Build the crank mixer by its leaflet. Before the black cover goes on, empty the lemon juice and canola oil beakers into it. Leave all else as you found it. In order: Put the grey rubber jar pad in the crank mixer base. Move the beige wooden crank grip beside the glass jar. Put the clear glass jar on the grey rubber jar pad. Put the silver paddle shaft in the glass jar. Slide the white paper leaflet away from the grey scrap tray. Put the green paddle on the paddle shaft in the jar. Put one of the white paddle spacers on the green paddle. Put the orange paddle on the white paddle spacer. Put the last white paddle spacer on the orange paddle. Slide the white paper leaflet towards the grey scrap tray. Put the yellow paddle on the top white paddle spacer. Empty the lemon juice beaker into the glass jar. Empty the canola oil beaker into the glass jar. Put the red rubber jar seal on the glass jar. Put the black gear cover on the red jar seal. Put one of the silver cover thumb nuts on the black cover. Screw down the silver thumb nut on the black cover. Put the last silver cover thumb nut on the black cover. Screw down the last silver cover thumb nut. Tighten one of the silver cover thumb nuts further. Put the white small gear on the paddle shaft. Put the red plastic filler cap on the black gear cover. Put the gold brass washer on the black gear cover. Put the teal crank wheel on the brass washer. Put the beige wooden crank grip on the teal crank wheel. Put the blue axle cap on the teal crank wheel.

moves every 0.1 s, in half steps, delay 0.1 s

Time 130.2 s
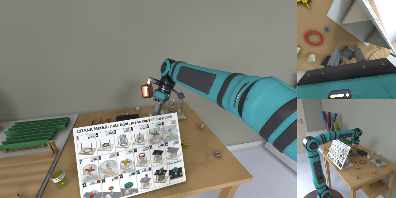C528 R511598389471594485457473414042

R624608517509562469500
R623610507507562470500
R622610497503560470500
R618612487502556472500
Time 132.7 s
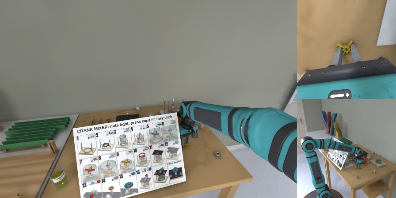C528 R550647390500600500407500462026

R501496498
R501482498
R501462498
R498440499
R498426499
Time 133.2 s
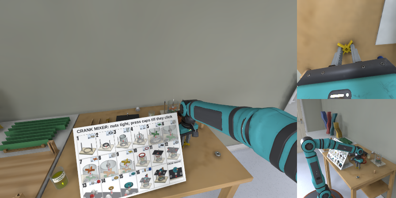C528 R550645390500600500407500462026

R501428498
R501436498
R501456498
hold
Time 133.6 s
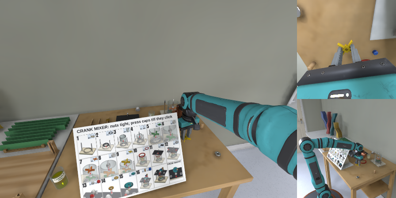C528 R550633390500600500407500462026

hold
hold
hold
R500486511500496500500
R498472527500492500500
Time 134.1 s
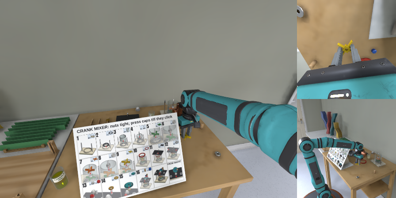C528 R550632390500600500407500462026

R496454557500486500500
R493442582500480500500
R493438604500474500500
R491436616500470500500
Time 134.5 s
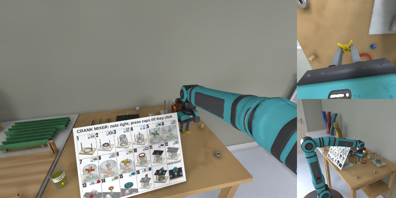C528 R550627397500600500410500457026

R490436623500468500500
R490436626500468500500
R491440627500468500500
R491442628500468500500
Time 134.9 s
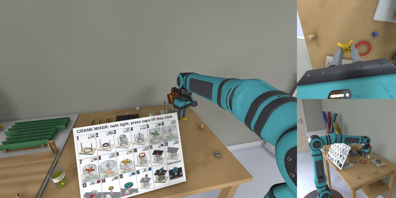C528 R548617415500600500418500443026

R490444628500466500500
R489448632502466501500
R489452634503466500500
R490458632503466500500
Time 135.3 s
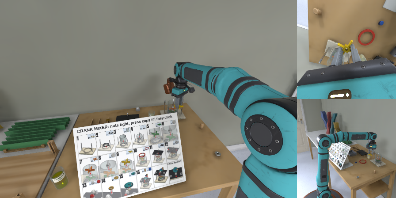C528 R547609435500600499429499429026

R490468626501468499500
R493480613500470500500
R494498588500478500500
R495512559500484500500
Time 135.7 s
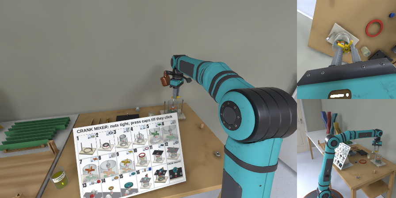C528 R545604455500600500443500418026

R498514530
R499508513
hold
hold
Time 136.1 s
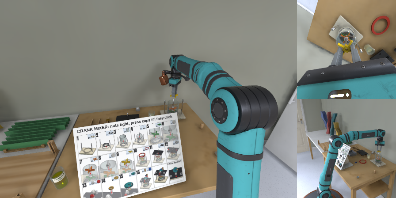C528 R544605462500600500448500414026

R502498499
hold
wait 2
R502514496500502500500
R503530498
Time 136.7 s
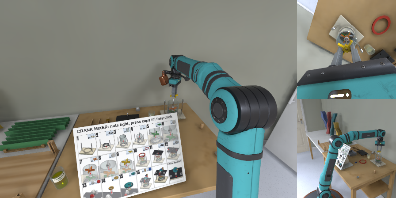C528 R544606463500600500448500414026

R503538498500504500500
R502536499
R501536497
R501538497
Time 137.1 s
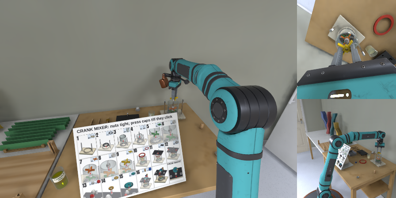C528 R545611463500600499447500415026

R501548497
R499558498
R499560498
R499558498
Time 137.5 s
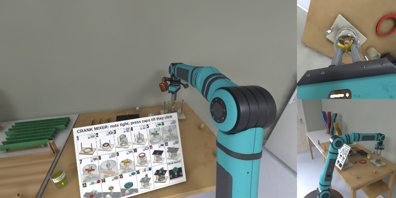C528 R545620463500600499447500415026

R499540498
R501522497
hold
hold
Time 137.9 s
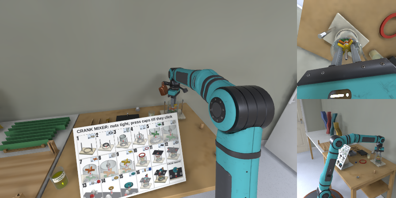C528 R544626463500600499447500415026

hold
R501498497501500502515
R501498497501500502508
hold
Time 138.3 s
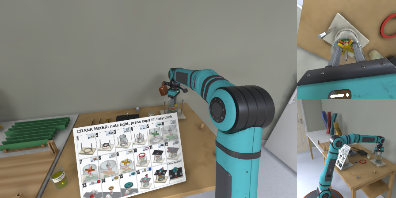C528 R544626463500600500447500415039

hold
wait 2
R502472499
R502446499
R502414499
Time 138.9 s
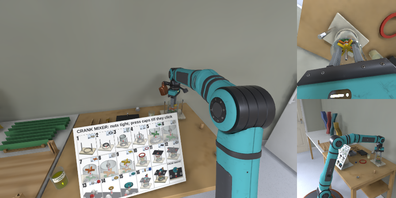C528 R544623463500600500447500415034

R499400498
R491404494498500497500
R478418491495500492530
R452440480488500481500
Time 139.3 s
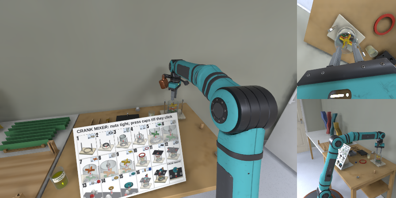C528 R544611462500600500447500415034

R425460471483500473500
R403484462478500464500
R388506457475500459500
R382528456473500458500
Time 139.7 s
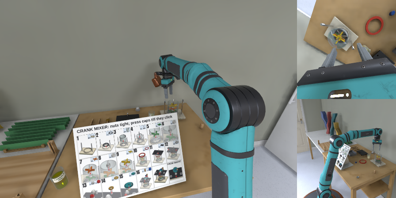C528 R533605458514599491447500415064

R384546455473500458500
R395564460477500463500
R409578465480500468500
R436580474486500478500
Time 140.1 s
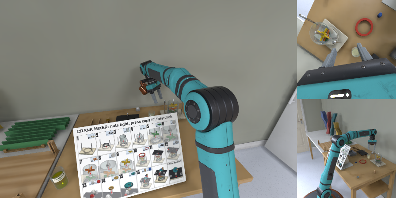C528 R514614452537590477447500415064

R461574482490500485500
R482550490
hold
hold
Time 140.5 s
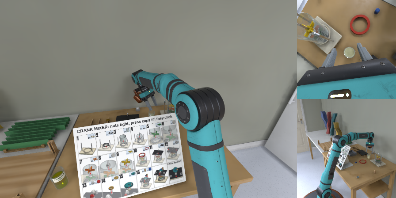C528 R509623450543587474447500415064

R501502497
hold
hold
hold
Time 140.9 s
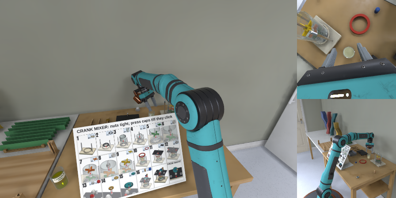C528 R508624450543586474447500415064

hold
R503496498
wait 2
R501514497
R501532497
R499548498
R501554497
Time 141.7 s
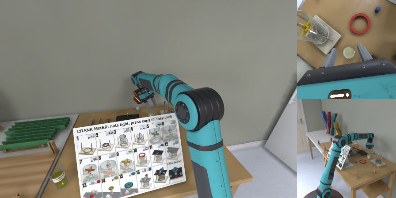C528 R508627450543587474447500415064

R501554497
R501554497
R501552497
R501548497
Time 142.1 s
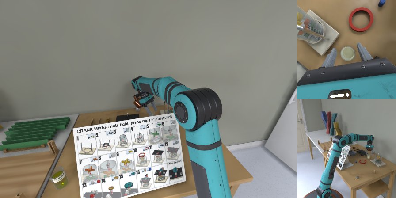C528 R508635450543586473447500415064

R501534497
hold
hold
hold
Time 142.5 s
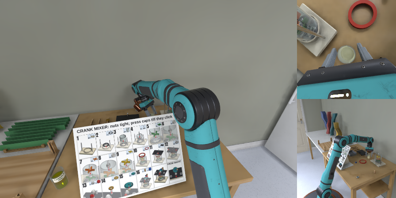C528 R508641449543586473447500415064

R502496499500500500472
hold
hold
hold
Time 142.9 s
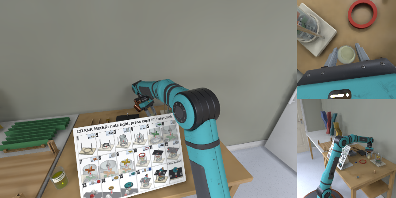C528 R508641449543586473447500415043

R503494498
R503480498
R503462498501500502490
R501440497
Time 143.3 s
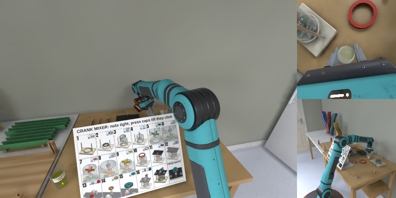C528 R508641449543586473447500415043

R501426497
R502426499500500500500
R502434499
R502456499
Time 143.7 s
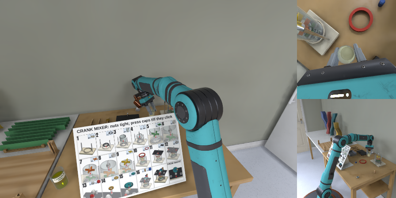C528 R508632449542587474447500415043

hold
hold
hold
hold
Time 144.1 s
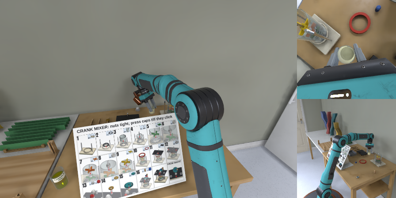C528 R508627449542587473447500415043

R503472498
R506446501
R517414508
R529394517500498500500
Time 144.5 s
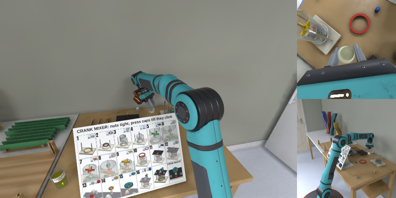C528 R508624450542587473447500415043

R549386529
R567390539500496500500
R584404549500496500500
R598424557500494500500
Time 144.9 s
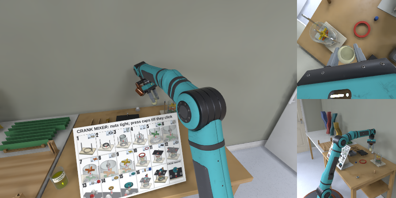C528 R515606454542587474448500415043

R603452562
R605480563499494498500
R592510555501494497500
R577532545
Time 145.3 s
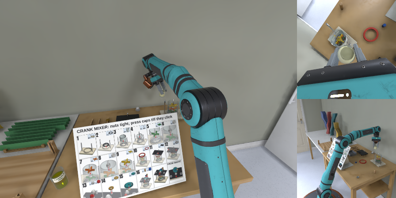C528 R531599464543587475450499413043

R554548531502496499500
R533554518
R518540508
R510522501
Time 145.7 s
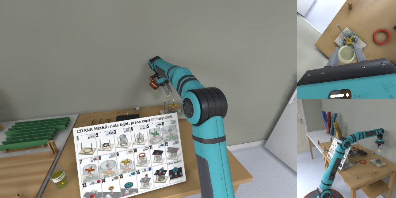C528 R539606469544586476452500412043

hold
hold
hold
hold
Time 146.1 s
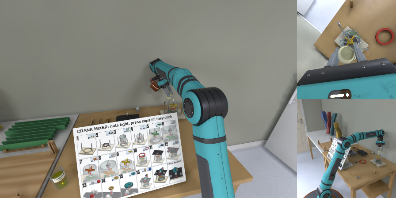C528 R540609469544587476452500412043

R499496498503500505500
R496498500507500512500
R495498503511500521500
R491500505517500532500
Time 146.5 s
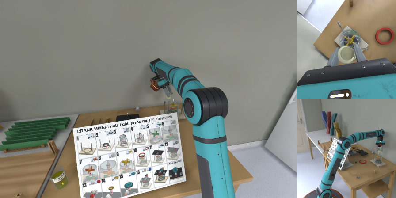C528 R539609470542588477452500412043

R489504506521500539500
R489508504524500544500
R489516504526500547500
R487524505527500549500
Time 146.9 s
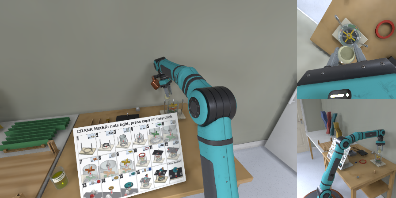C528 R538610471526595486452500412043

R489524506528500551500
R489522506527500549500
R491516505527500549500
R491512505526500548500
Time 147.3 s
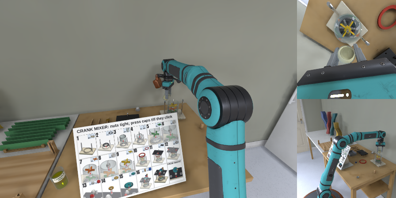C528 R535614472498600501452500412043

R492506502527500547500
R495502503525502543500
R496500500524502540500
R498498501519500535500
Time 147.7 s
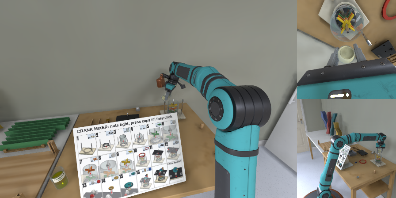C528 R534616473477597512453500412043

R498498501517500532500
R498498501516500530500
R497498499516500530500
R497494499516500530500
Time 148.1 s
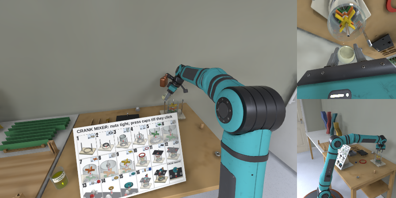C528 R533616473461590521452500412043

R499492498516500530500
R499490498516500530500
R499492498516500530500
R500492500516500530500
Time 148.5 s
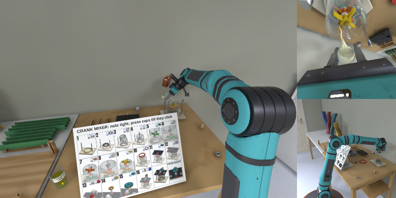C528 R533616473447580528452500412043

R502492499517500527500
R502492499517500527500
R502488499515502528500
R501488497516500530500
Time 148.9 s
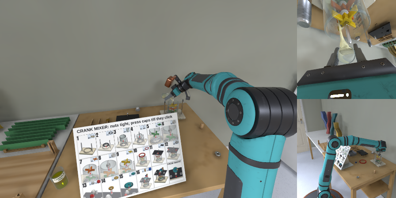C528 R533615473436569535453500412043

R501486497516500530500
R501486497516500530500
R503486496516500530500
R503486496516500530500
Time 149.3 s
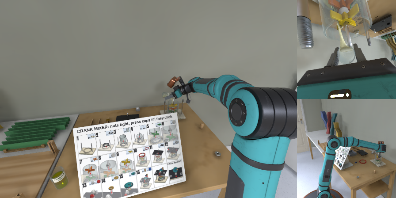C528 R533613473426553540452500412043

R503486496516500530500
R504486498516500530500
R505488497515500528500
R505488497515500528500
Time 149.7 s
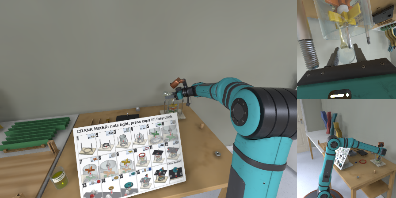C528 R533612473419539544452500412043

R504488495514500526500
R503488496512500523500
hold
hold
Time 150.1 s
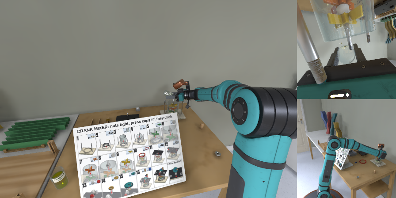C528 R534610473415524546452500412043

hold
hold
hold
hold
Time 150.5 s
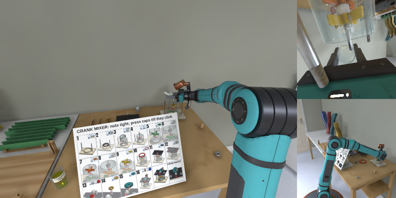C528 R534610473414521546452500412043

hold
hold
hold
hold
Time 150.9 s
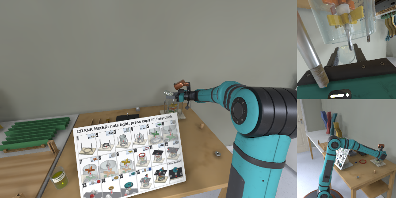C528 R534610473414521546452500412043

hold
R498498496
R496498497
hold
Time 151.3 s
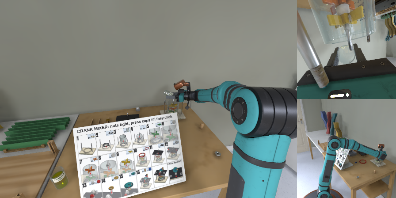C528 R534610473414521546452500412043

hold
hold
hold
hold
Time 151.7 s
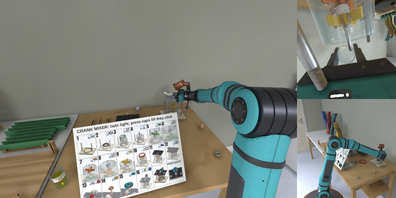C528 R534610473414521546452500412043

hold
hold
hold
hold
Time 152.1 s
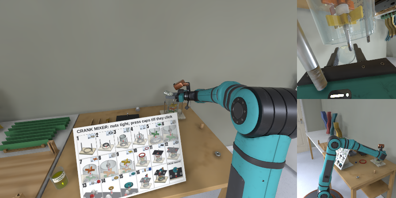C528 R534610473414521546452500412043

hold
hold
R496506497489500479500
R493514499476500456500
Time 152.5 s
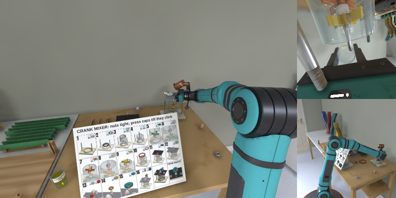C528 R534610473414521546452500412043

R491520500465500435500
R494524501461500423500
R499522503459500418500
R503516501459502418500
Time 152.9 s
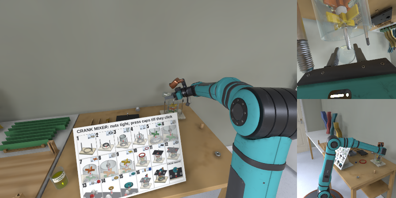C528 R532613473423549540453499412043

R506510499457502419500
R510504497459502418500
R513498495459502418500
R517492493458502416500
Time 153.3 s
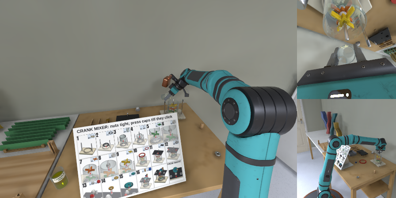C528 R532616473452584525453499412043

R519484492458502422500
R518478491461502428500
R518468490463500431500
R518458488463500432500
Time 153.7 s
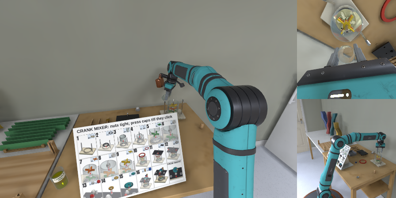C528 R535615472495600503452500412043

R518462488464500433500
R520470487465500435500
R517478486468500445500
R514478488473500455500
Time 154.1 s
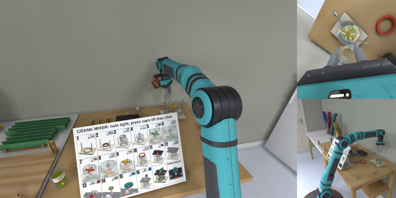C528 R537610471525596487452501412043

R502462487482500471500
R490444482
R467438473494502494500
R447444461
